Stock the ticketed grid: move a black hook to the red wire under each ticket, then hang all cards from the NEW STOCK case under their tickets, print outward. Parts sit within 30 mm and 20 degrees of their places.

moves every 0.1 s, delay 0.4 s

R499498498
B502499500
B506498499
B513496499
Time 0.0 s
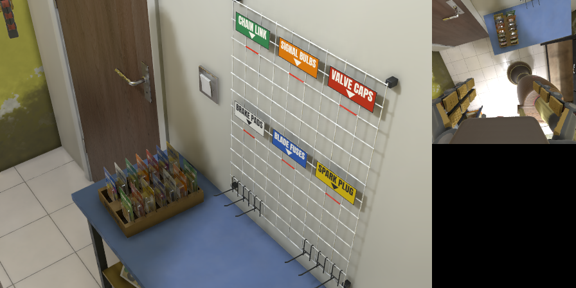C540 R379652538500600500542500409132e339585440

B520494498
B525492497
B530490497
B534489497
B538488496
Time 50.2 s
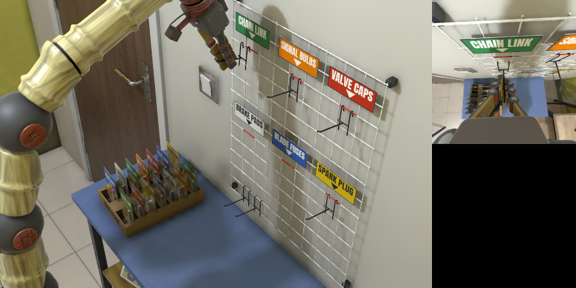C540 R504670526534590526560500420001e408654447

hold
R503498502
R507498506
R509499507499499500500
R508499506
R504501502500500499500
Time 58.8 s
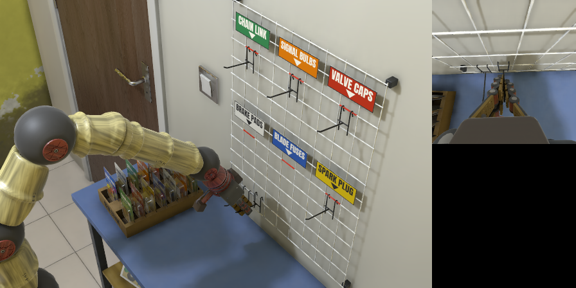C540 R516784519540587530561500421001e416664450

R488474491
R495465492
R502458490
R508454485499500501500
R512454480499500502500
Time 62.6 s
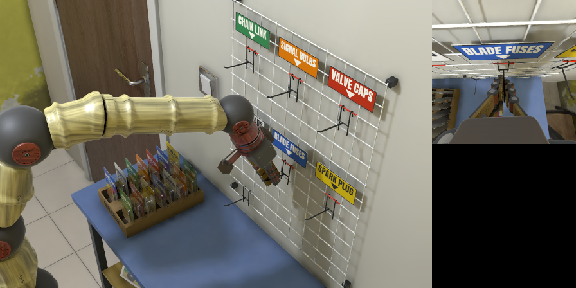C540 R530737499536590527561500421001e410657441

hold
hold
hold
R495499496
R490499492
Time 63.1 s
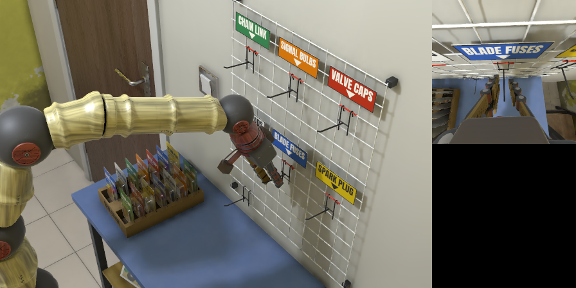C540 R530737499536590527561500421027e410657441

R481499484
R473500479
R468502478
R468505483
R472511496500500500500
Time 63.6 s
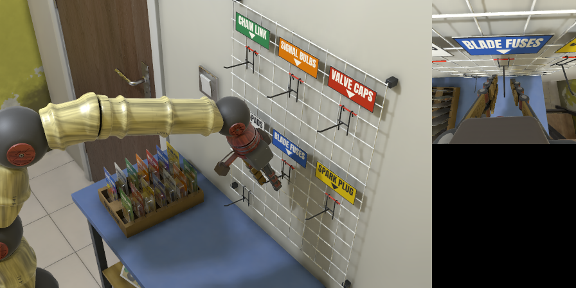C540 R526738496536589527561500421031e405656439

R475518510501500500500
R477524523501500500500
R477527531501500499500
R477529535501500499500
R477529535502500499500
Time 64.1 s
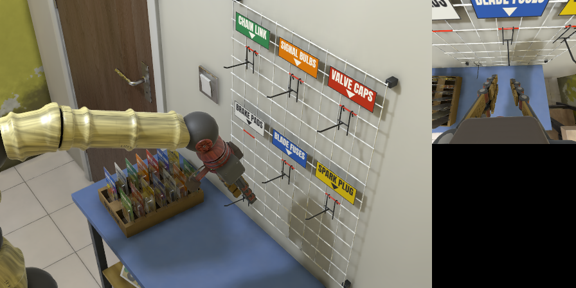C540 R512742491537589528561500421031e392656434

R480531534502500499500
R486533533502500498500
R496536532502500499500
R506538529
R515538524
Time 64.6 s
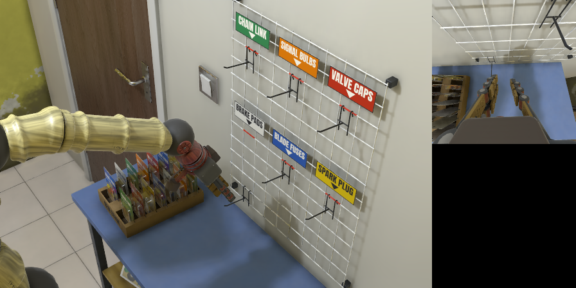C540 R499760511539587529560499420031e393657435

R519534519
R518527513
R515520509
R511513506
R508508504
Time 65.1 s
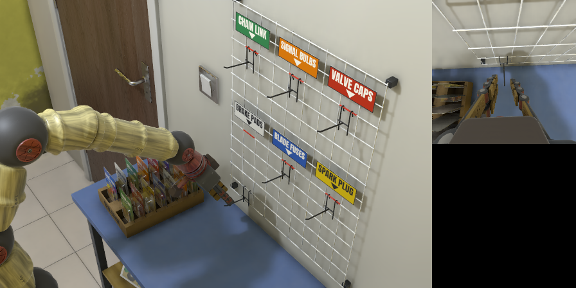C540 R503780526539587530560500420031e409662448

R504504502
hold
hold
hold
R500498498500500500469
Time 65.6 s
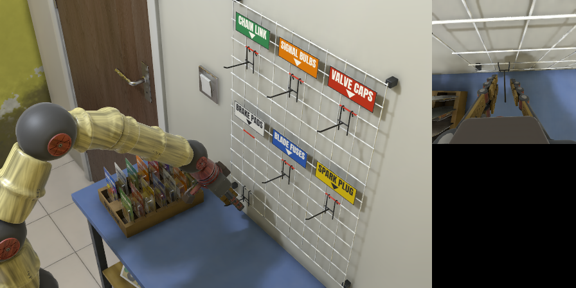C540 R508788530540587530560500420031e416665455

hold
hold
hold
hold
hold
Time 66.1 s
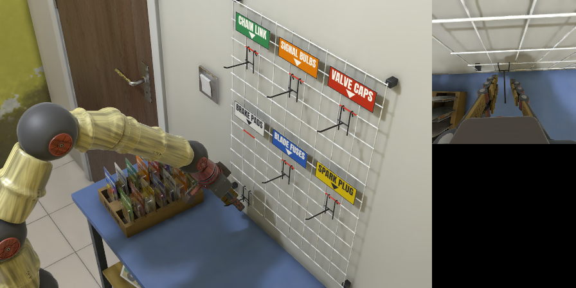C540 R508788530540587530560500420031e416665455

hold
hold
hold
hold
hold
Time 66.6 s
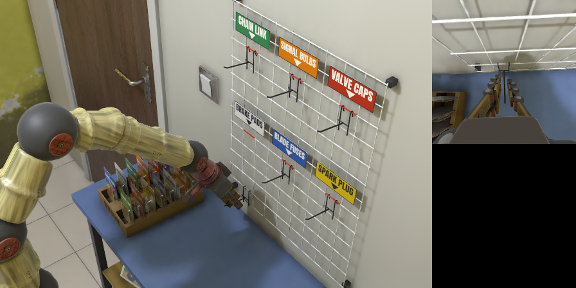C540 R508788530540587530560500420006e416665455

hold
R499496499
R499491499
R499487499
R499487499
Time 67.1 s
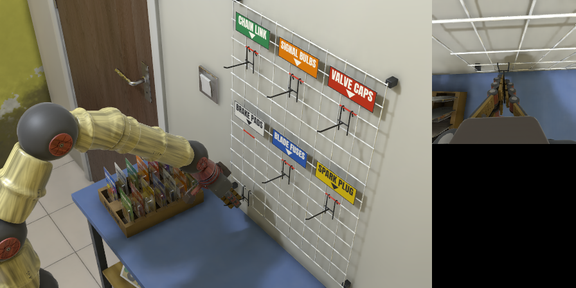C540 R508788530540587530560500420001e416665455

R498489497
R494492494
R488493490
R483491487
R484482487
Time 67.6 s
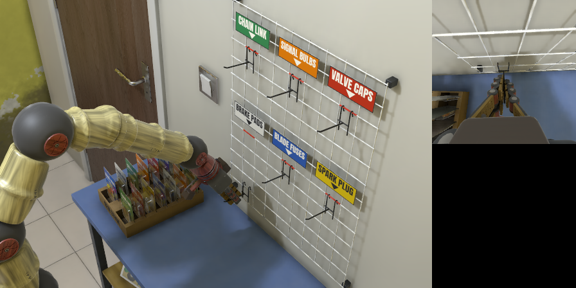C540 R508784530540587530560500420001e415664453

R489472491
R494462495
R497453497
R499447498499500502500
R499446498498500503500
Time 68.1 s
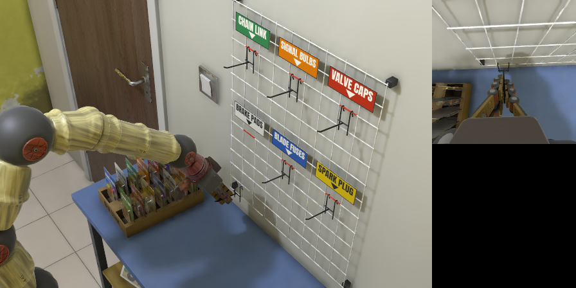C540 R501776524540586530560500420001e405661445

R499447498497500503500
R500449499497500503500
R502454501498500503500
R506463504499500502500
R509474506
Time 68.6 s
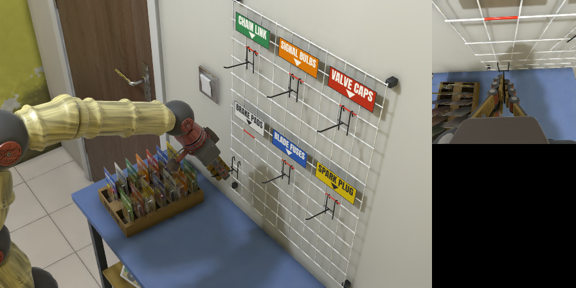C540 R500752523538588529560500420001e399657440

R509485506
R506492503
R502496500e506495504
R500497499
hold
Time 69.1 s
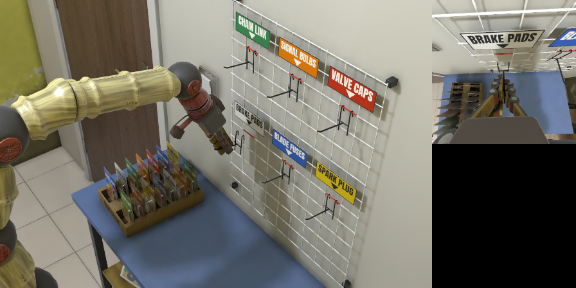C540 R503733526534590526560500420001e400656441

hold
hold
R504498502
R508498505
R509498506
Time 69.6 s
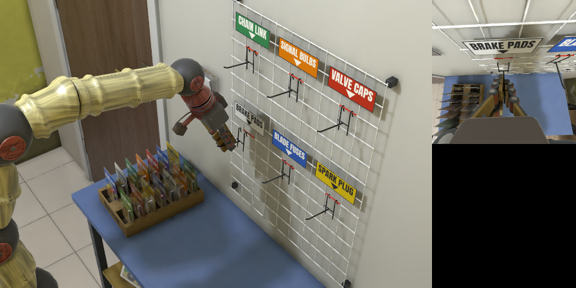C540 R504732527535590526560500420001e400656441

R508499505
R505501502
R501504499
R499506498501500499500
R499507499
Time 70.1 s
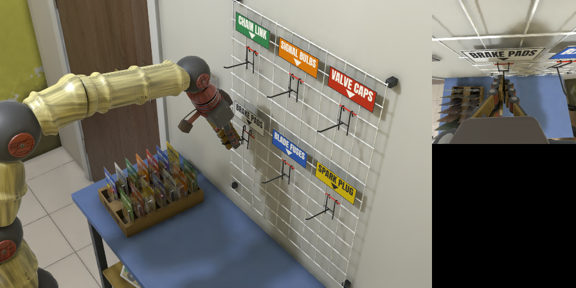C540 R508732530534590526560500420001e404656444

R499507499501500499500
R500505499
R499502498
R499500498
hold
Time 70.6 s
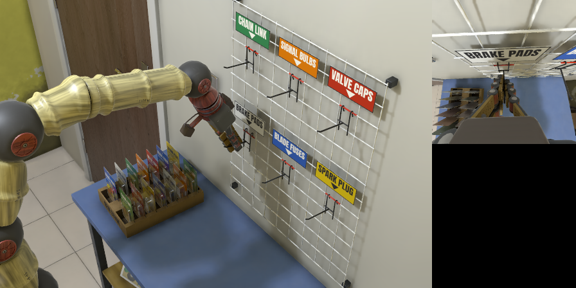C540 R508736530535590527560500420001e404656444

hold
R500498499500500500516
hold
hold
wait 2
R499498498
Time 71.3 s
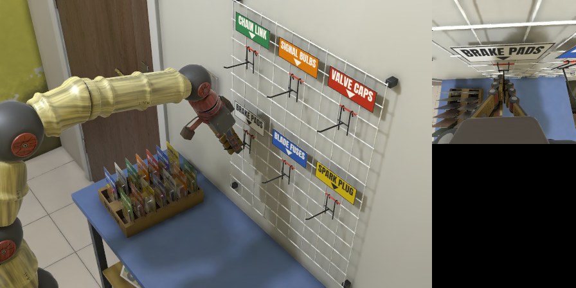C540 R509737530536589527560500420001e404657444

R498498497
R495499495
R489499491
R480499484
R472500479
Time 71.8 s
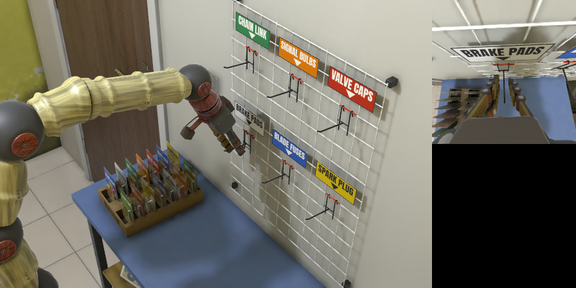C540 R508737530536589527560500420022e404657444

R467501478
R466503481
R471505489499499501500
R476506498498496501500
R476508507496492501500
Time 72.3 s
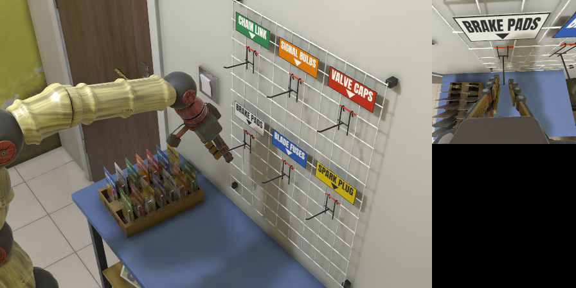C540 R499738523536589527560500420022e397656438

R473509512494488502500
R469511514493486502500
R467512516493484502500
R468511516493484502500
R470510515493484502500
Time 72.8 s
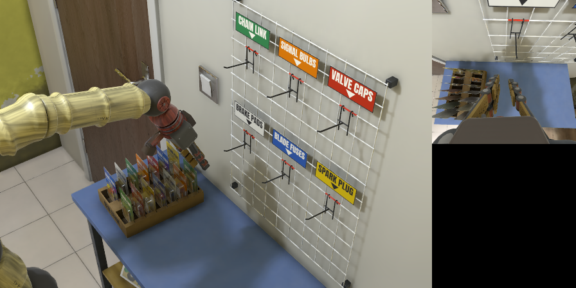C540 R482743522532591526569496428022e389656431

R472509514493483502500
R473509513493483502500
R474509513493484502500
R474509512492484501500
R475509512492484501500
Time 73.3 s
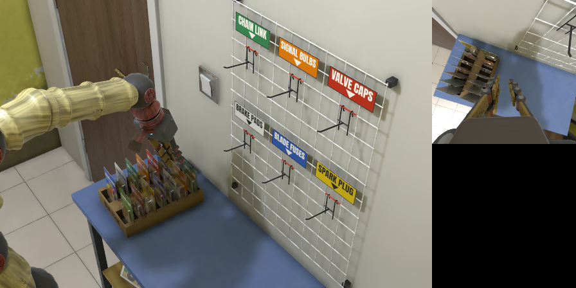C540 R467749531524595521586490449022e391656433

R475509513493484502500
R475509512493484502500
R475508512493483502500
R475508512493483502500
R475509512493484502500
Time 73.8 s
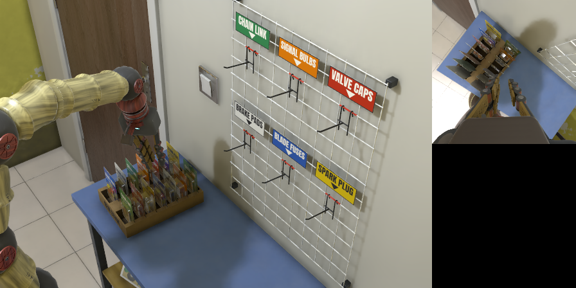C540 R452755539516598512598487483022e395656441

R474510513493484502500
R473509513493484502500
R472510513493484502500
R471510514493484501500
R469511516493484501500
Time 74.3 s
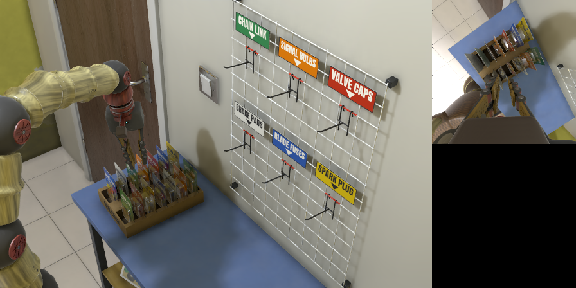C540 R439760546511599503599489512022e397657449

R467512517493484502500
R468512516494486502500
R471511515495489502500
R478507510497493501500
R486504506499496501500
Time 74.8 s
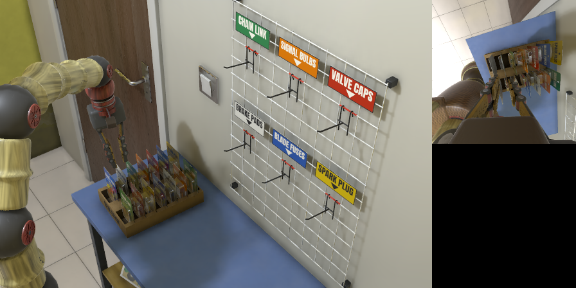C540 R422768556510599490589496545022e397661466

R494500501500498501500
Re501498508
hold
hold
R499502499500500500495
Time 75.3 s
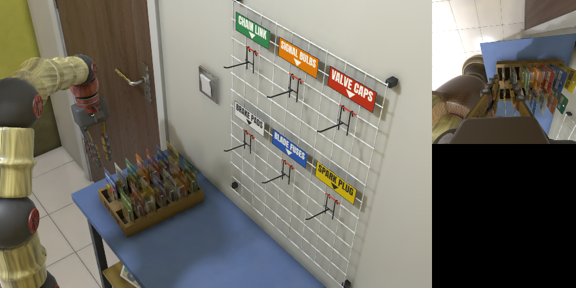C540 R412772561510598486583500556022e395663474

R500505498
R500509498
R501510498
R501512498500501499500
R501512498
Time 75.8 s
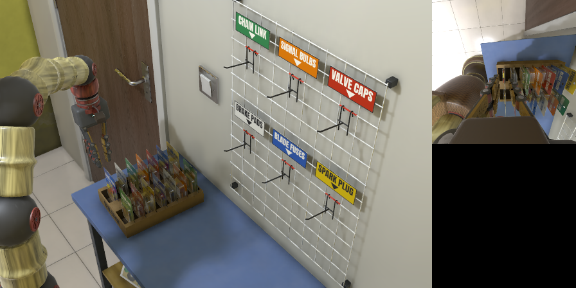C540 R412773561509599485583501556022e396663474

R500510499
R500506499
R500503499
hold
hold
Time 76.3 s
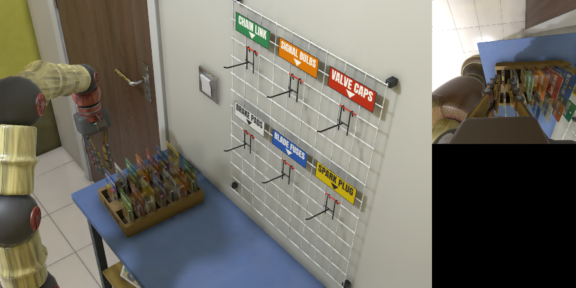C540 R412780561510598485583500556017e396665477

hold
R499498499500500500483
hold
hold
hold
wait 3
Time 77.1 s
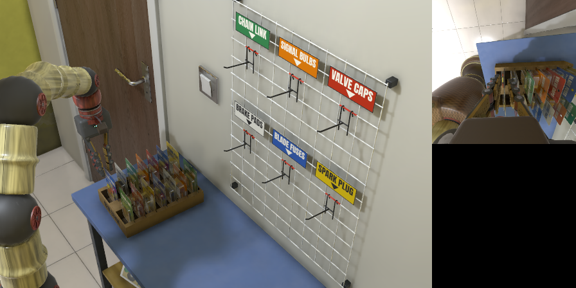C540 R412782561510598485583500556015e396665478

hold
hold
hold
hold
hold
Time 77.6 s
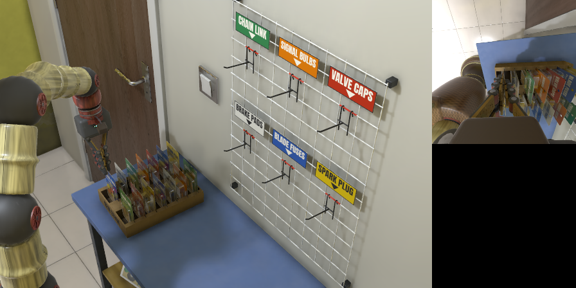C540 R412782561510598485583500556001e396665478

R500497498e500497504
R500492498
R499485499e500487504
R499480498e500481505
R499473499e500476504
R500471498e500477502
R500471499e500478502
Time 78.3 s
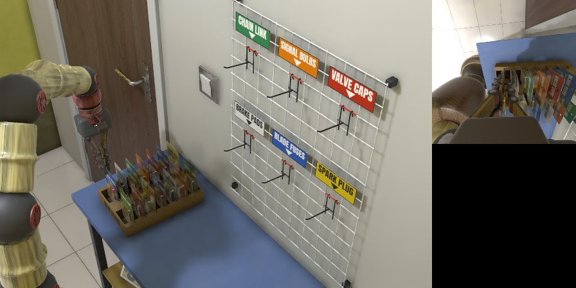C540 R413780561510598485583500556000e396664477

R499474499e500479503
R499477499e500480504
R499478499e500480504
R500477499e500480504
R500476499e500480504
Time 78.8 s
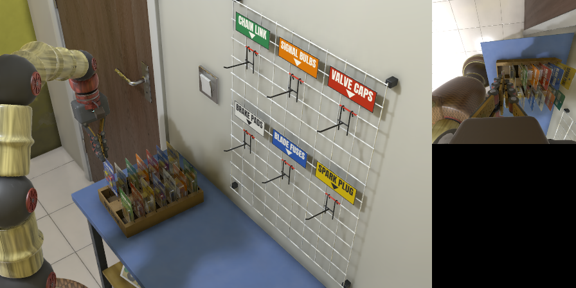C540 R412766561510598485583500556000e396649477

R500477498e500480504
R499478498e500480504
R499478499e500480504
R499480499e500481505
R500485499e501484506
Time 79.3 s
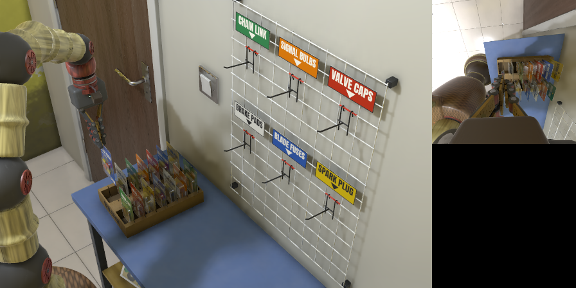C540 R412755561510598485583500556000e396639477

R500492498e501492506
hold
R499499498
hold
hold
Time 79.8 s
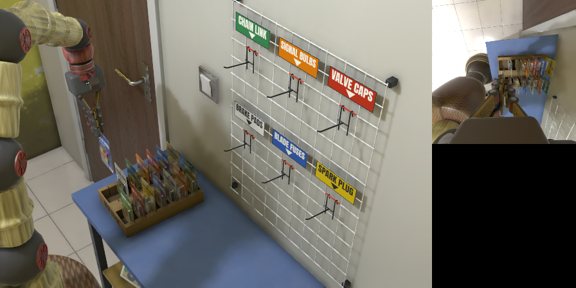C540 R412745561510598485583500556000e396628478

R503497495
R509496491
R518495484
R526494478501499500500
R534494473
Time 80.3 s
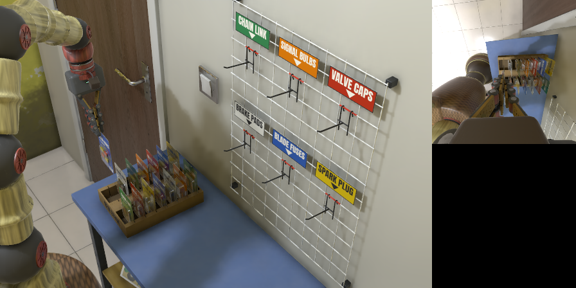C540 R413745561510598485583500556000e396627477

R538493470
R540493468
R540492468499499499500
R540493468
R541493468
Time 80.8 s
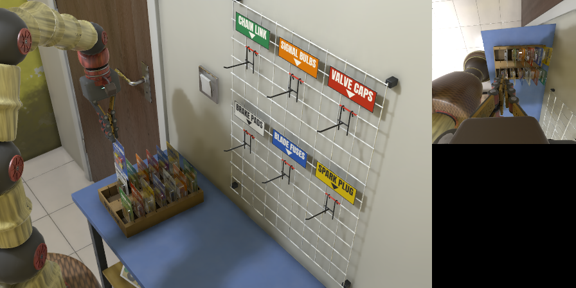C540 R428743549509599487583500556000e400624468

R541493468499499499500
R541492468
R540493467500499499500
R540493468
R541492468499499498500
